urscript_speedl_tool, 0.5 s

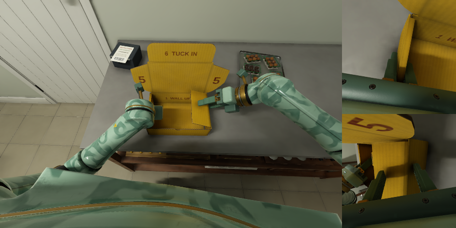R 134 450 293, -68 70 23, 74 64 22, 56. L -84 510 300, 1 84 55, 100 0 -1, 9. Base. Head 8 61. Camera 535, 0 87 49, 100 0 0

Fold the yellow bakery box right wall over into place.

speedl(in_tool([-0.007, 0.005, 0.030, -0.79, 0.25, -0.12]), a=5) # right
rq_move(124) # right
speedl(in_tool([0.000, 0.000, 0.000, 0.00, 0.00, 0.00]), a=5) # left
rq_move(255) # left
set_base([0.000, 0.000, 0.000])
set_head([0.00, 0.00])
